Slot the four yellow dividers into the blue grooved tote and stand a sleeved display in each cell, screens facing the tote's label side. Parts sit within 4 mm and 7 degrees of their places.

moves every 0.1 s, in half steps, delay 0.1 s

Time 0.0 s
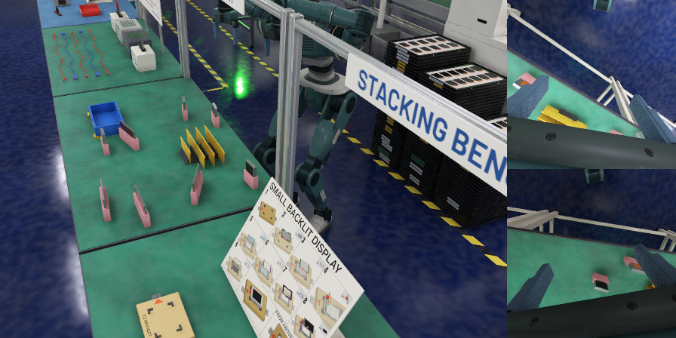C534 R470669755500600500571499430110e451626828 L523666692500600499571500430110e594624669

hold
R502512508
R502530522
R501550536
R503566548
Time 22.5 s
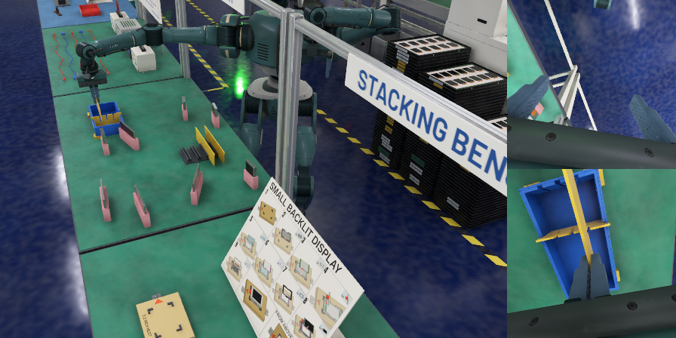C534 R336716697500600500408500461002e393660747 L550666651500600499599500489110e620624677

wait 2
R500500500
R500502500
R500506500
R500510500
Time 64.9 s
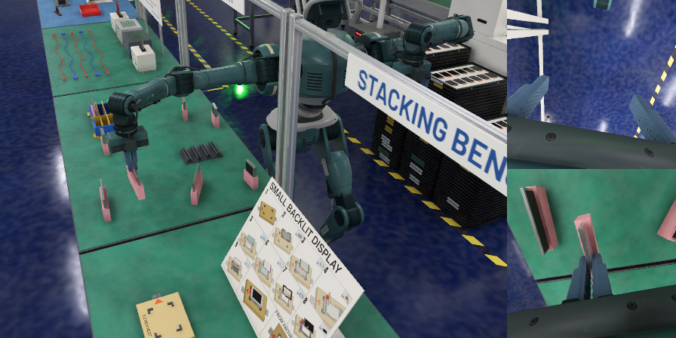C534 R406698553500600499589500546005e437659621 L622666599500600499595500532110e674624652

R479484529502496500500
R489496516
R497500505
hold
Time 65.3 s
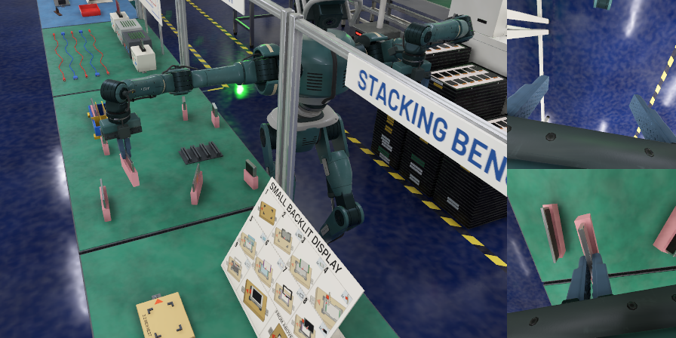C534 R402695558500600500588500548005e437659623 L622666599500600499595500532110e674624652

hold
B495499496
B483498487
R498500502498500500500 B468497474
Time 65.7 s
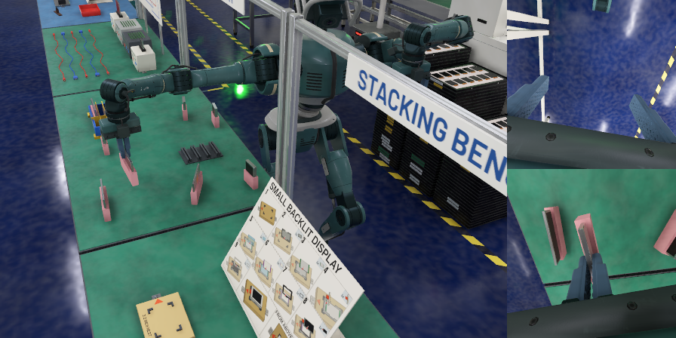C534 R399695563500600501589500546005e434659627 L620666600500600500595500531110e672624653

B456496465
B453495462
B457495465
B469496474
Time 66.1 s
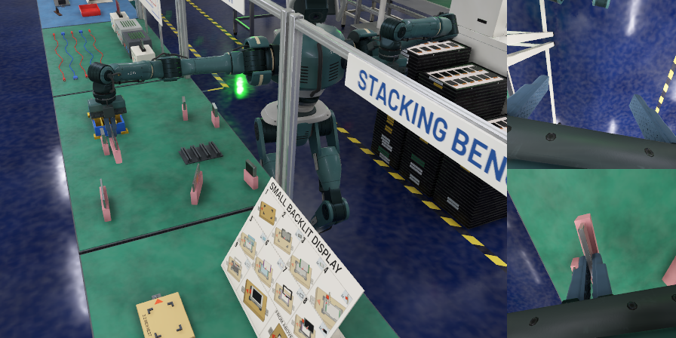C534 R378695600500600499593500536005e421660660 L602666613501600499598500520110e661624658

B485498488
B491498492
B482495484
B467491471
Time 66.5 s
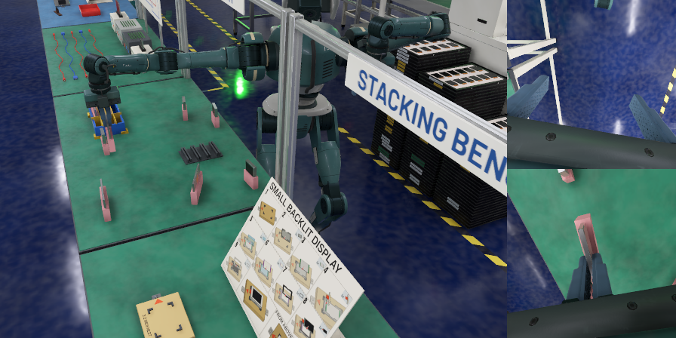C534 R372695613499600500595501532005e416659672 L596667616500600500599500516110e656624661

B455488462
B453488461
B460490467
B474493479
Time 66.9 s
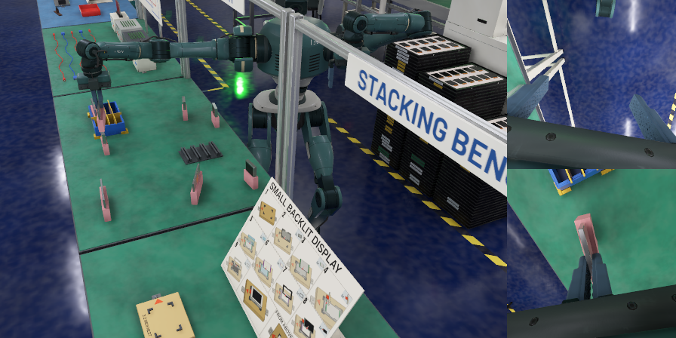C534 R354695654500600499598500521005e406660706 L577666631500600499600500505110e642624667

B490497492
hold
hold
hold
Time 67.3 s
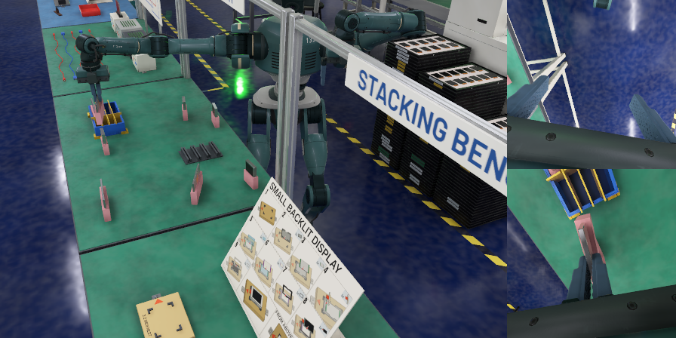C534 R352695658500600500598500520005e404659710 L575666632500600499600500503110e640624668

hold
hold
hold
R494500520500498500500
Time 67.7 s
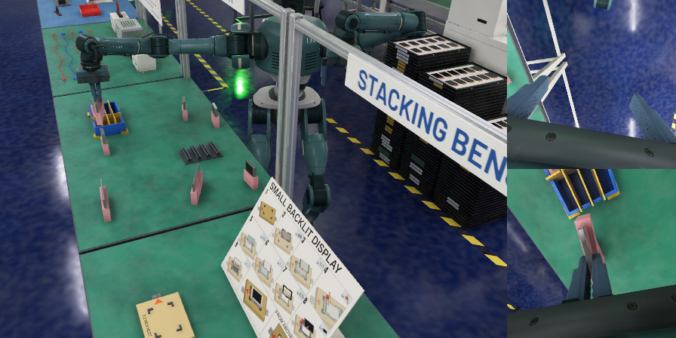C534 R352695658500600500598500520005e404659710 L575666632500600499600500503110e640624668

R484500544500496500500
R477500568500492500500
R472498583500490500500
R469498592500490500500
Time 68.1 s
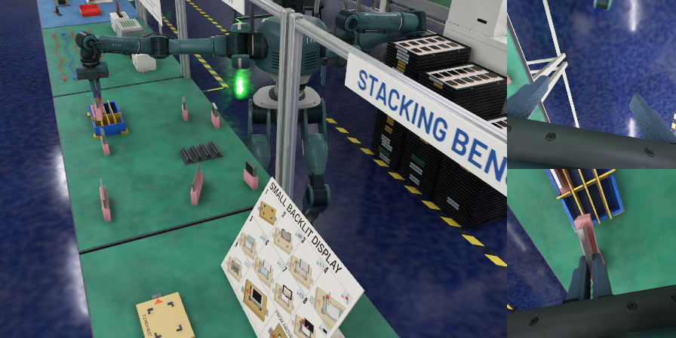C534 R347695672500600500597500525005e404662717 L575666633500600499600500503110e640624668

R468500594500490500500
R467502592500488500500
R469502590500490500500e502510518
R469510590502490502500e501510516
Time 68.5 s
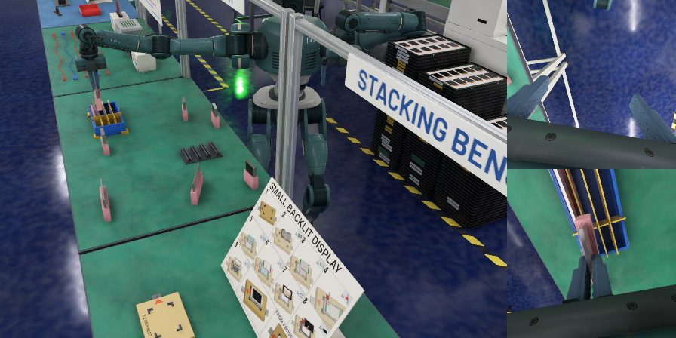C534 R340695693500600499594500533005e404665724 L575666633500600499600500503110e640624668

R472522583502490502500e502506518
R475540570502492500500
R481554551500494500500
R491552526
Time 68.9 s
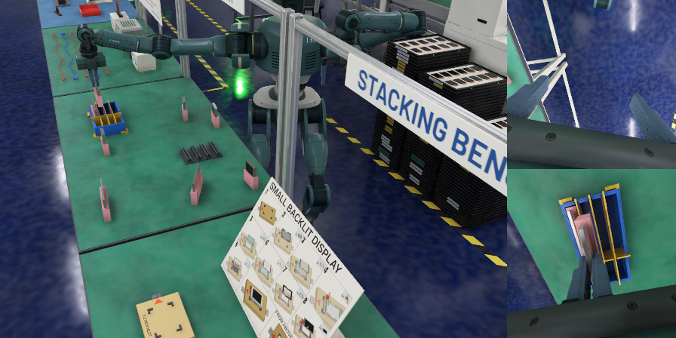C534 R334704708500600500592500539005e405667728 L575666633500600499600500503110e640624668

R498538509
R500520502
R500506500
hold
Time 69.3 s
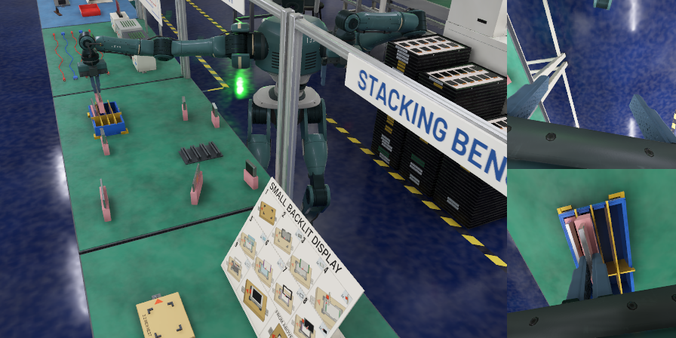C534 R334709709500600500592500539005e406669730 L575666633500600499600500503110e640624668

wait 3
R500498498
hold
R500500498
hold
hold
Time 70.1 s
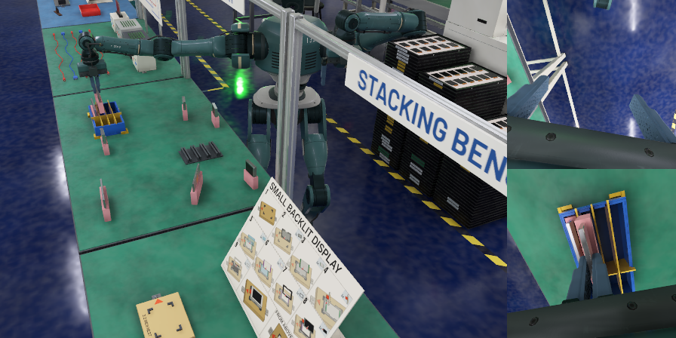C534 R334709709500600500592500539005e405669729 L575666633500600499600500503110e640624668

hold
R500500500
R502504500500498500500
R502508500
R502510500
R500512500
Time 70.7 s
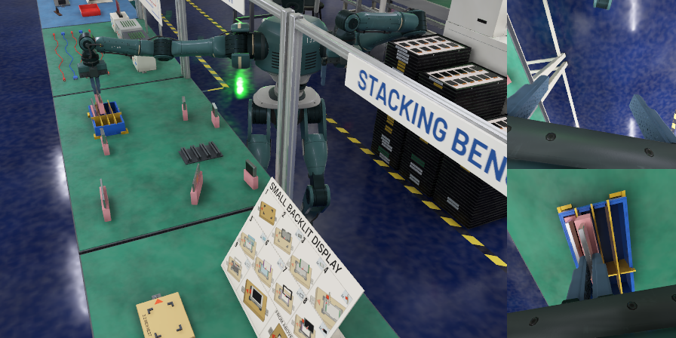C534 R334710709500600500592500540005e406669730 L575666633500600499600500503110e640624668

R500512500
R500510500
R500510500
R500510500
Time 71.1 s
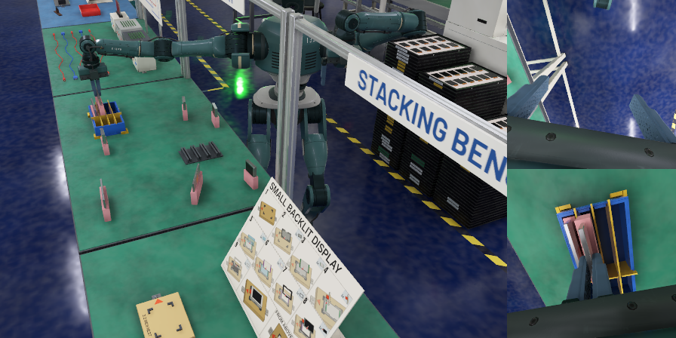C534 R334713709500600500592500540005e406670730 L575666633500600499600500503110e640624668

R500510500
R502510500
R502512502
R500512500
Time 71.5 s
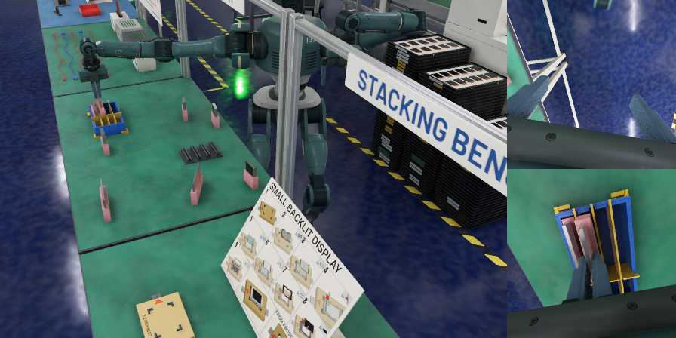C534 R334715709500600500592500540005e406671731 L575666633500600499600500503110e640624668

R500510498498500500500
R500510498
R500510500
R500510502
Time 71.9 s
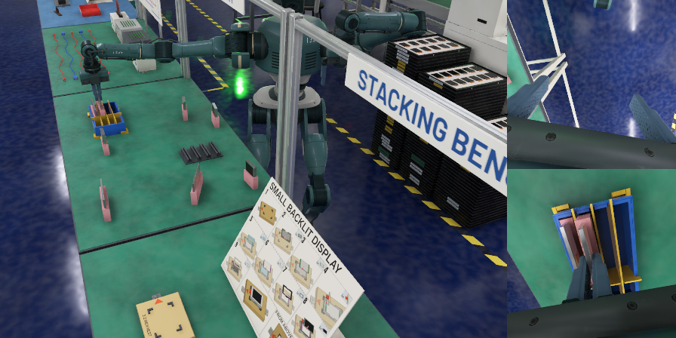C534 R334718709500600499592501540005e406672731 L575666633500600499600500503110e640624668

R500512502
R500512500
R500510498
R500510500
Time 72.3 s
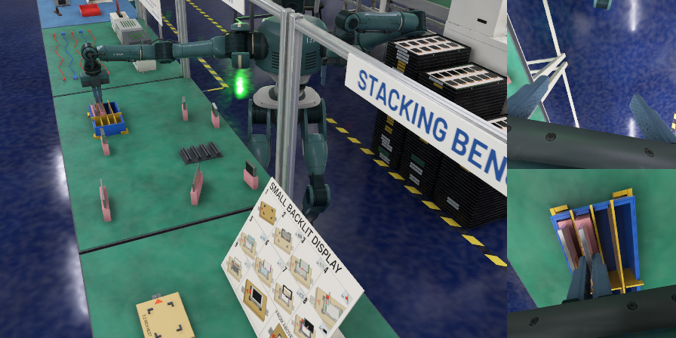C534 R334720709500600499592501540005e406673731 L575666633500600499600500503110e640624668

R500510500
R500510500
R500510500
R500510500
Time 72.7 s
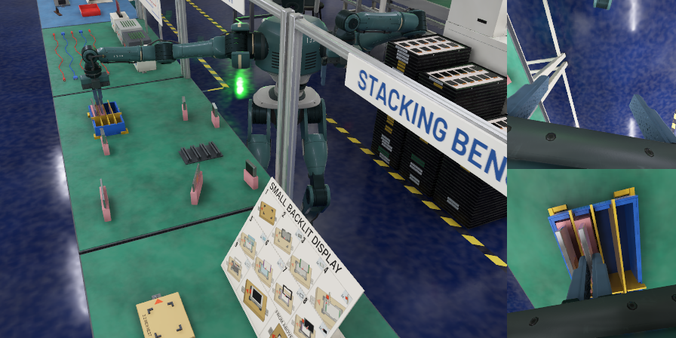C534 R334723709500600499592501540005e407674731 L575666633500600499600500503110e640624668

R502512500e500512498
R502510500500500500510
R500506500500500500509
hold
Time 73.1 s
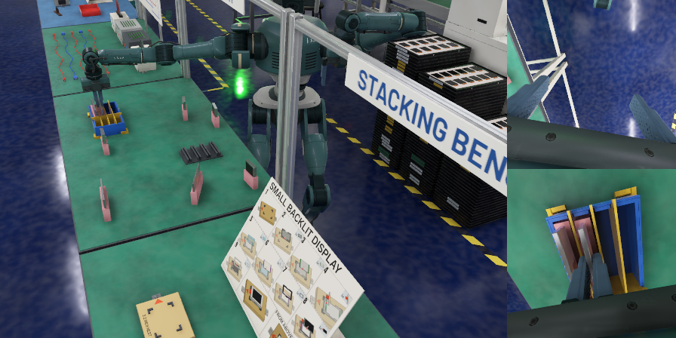C534 R334725709499600500592501540014e407675731 L575666633500600499600500503110e640624668

hold
hold
hold
R500474500
R502452498
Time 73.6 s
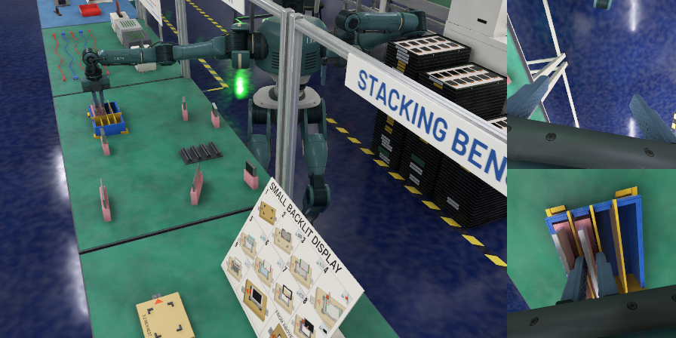C534 R334724709499600500592501540014e407674731 L575666633500600499600500503110e640624668

R505452485
R510464467500500500522
R520480435
R531494408
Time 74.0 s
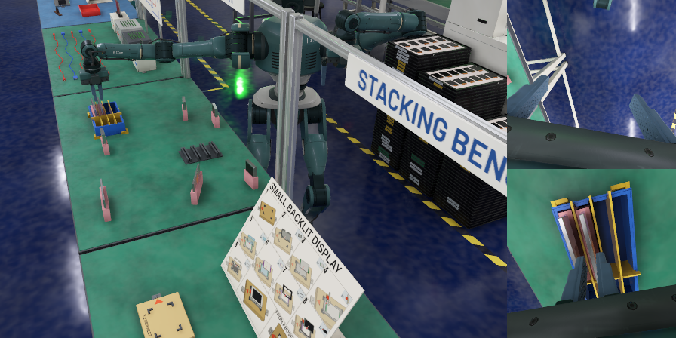C534 R336715703499600499592501540018e406672730 L575666633500600499600500503110e640624668

R535498397e497504472
R534500395
R534502395500500498500
R537502397
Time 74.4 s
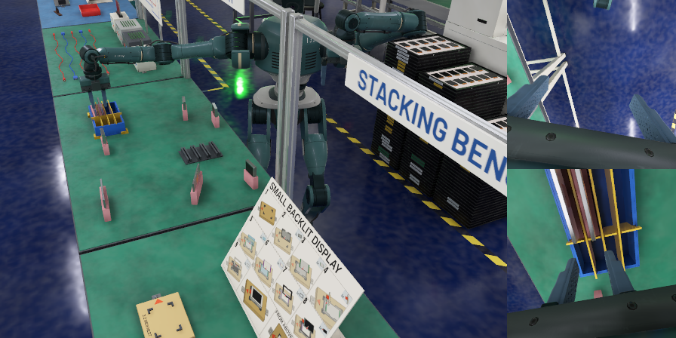C534 R343715681499600500592501540036e405670723 L575666633500600499600500503110e640624668

R536500395
R532500396
R531498398500502500500
R532498404
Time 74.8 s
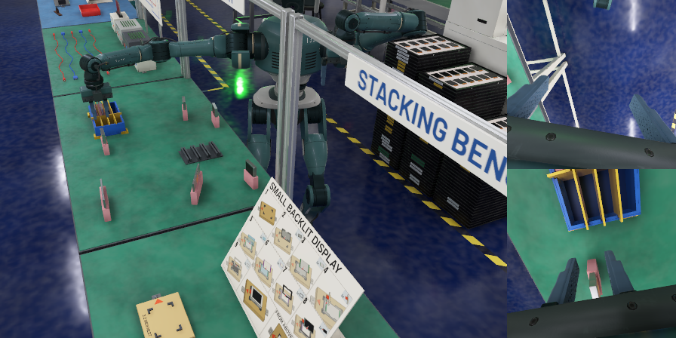C534 R351715658500600500592500539036e404661710 L575666633500600499600500503110e640624668

R526500426
R516500448
R507500474
hold
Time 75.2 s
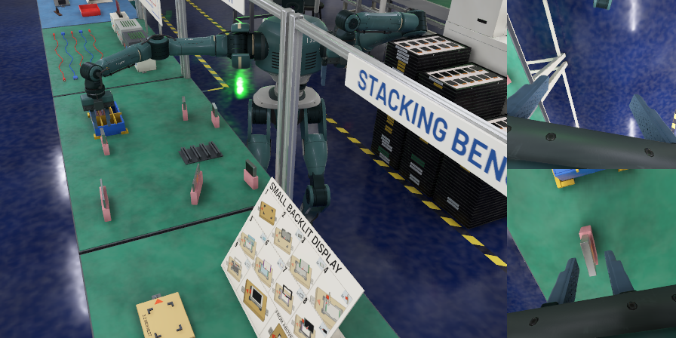C534 R357714643499600500592500539036e406657701 L575666633500600499600500503110e640624668

hold
R494518499
R491538498500502500489
R494544499
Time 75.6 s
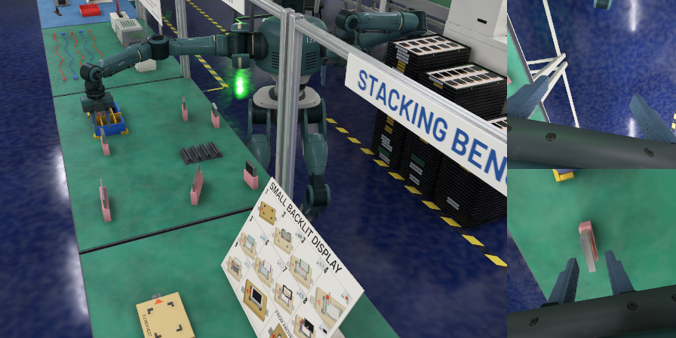C534 R356717643499600500592501539036e406657699 L575666633500600499600500503110e640624668

R498536500
R500520500
hold
hold
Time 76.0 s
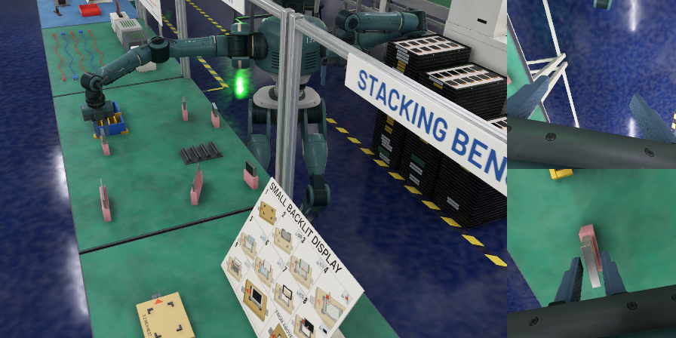C534 R355724643499600500593500538025e406658698 L575666633500600499600500503110e640624668

R500498500500500500483
hold
hold
hold
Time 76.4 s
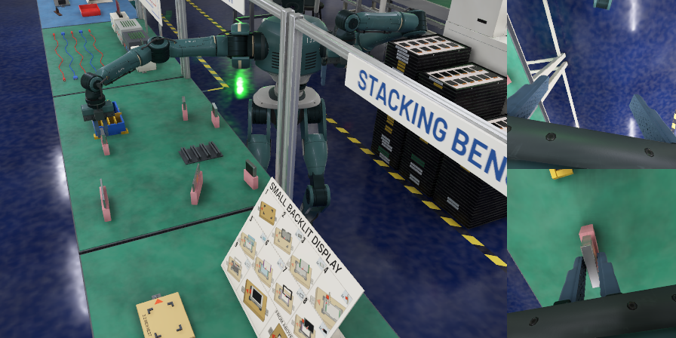C534 R355724643499600500592500538012e406658698 L575666633500600499600500503110e640624668

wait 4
R500502500
hold
hold
R500480502
R499456504
R493436516
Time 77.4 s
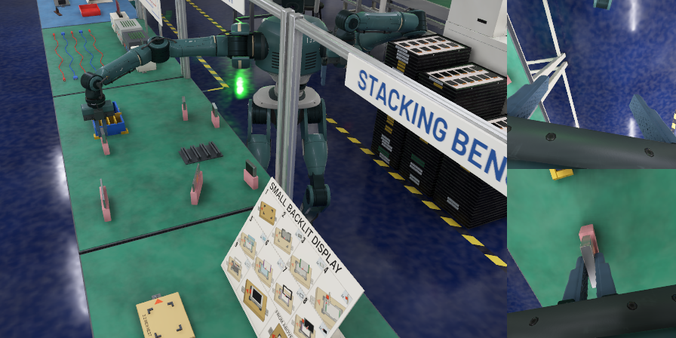C534 R355721643499600500592501538011e406658699 L575666632500600499600500503110e640624668

R486428531
R480436551500498500500
R472446567
R465462580
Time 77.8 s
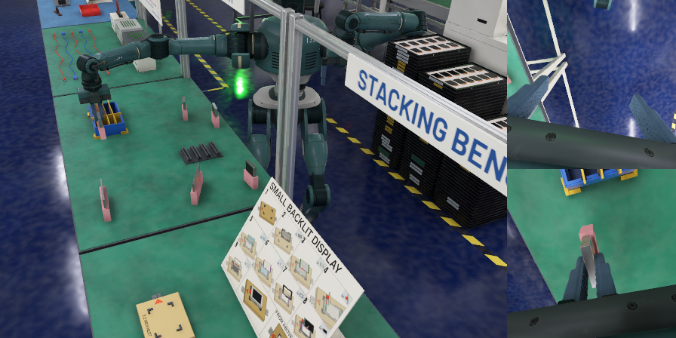C534 R352706652499600500592501539011e405658707 L575666632500600499600500503110e640624668

R462474587
R463486589500498500500
R464496587
R471512569
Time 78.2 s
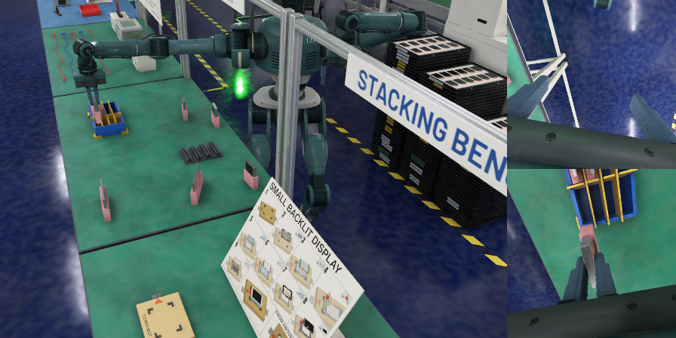C534 R344701670500600499592500540011e404663714 L575666633500600499600500503110e640624668

R479524547
R489532525502500500500
R498534509
R500522502
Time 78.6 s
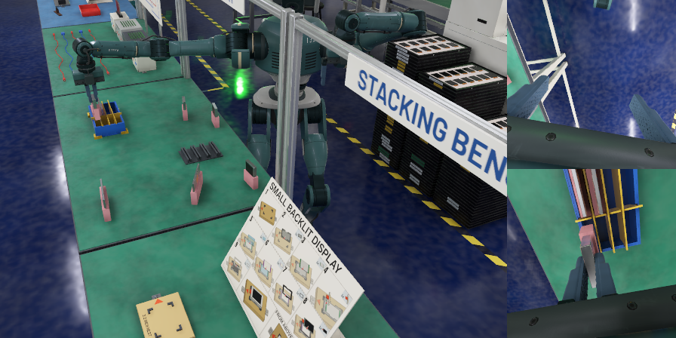C534 R340706679500600500592500540011e404665717 L575666633500600499600500503110e640624668

hold
hold
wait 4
R500498498
hold
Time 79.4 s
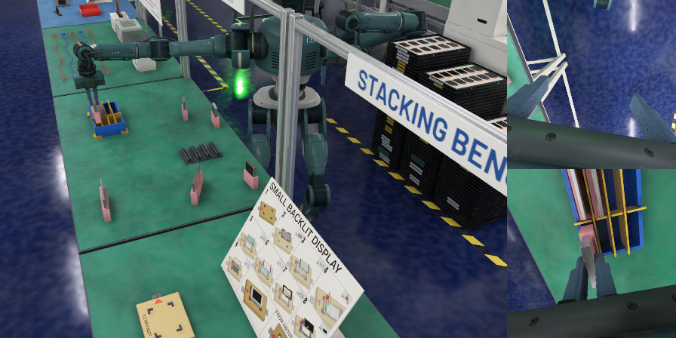C534 R340708679500600500592500540011e404665717 L575666633500600499600500503110e640624668

hold
hold
R500502502
R498504502
R498508502
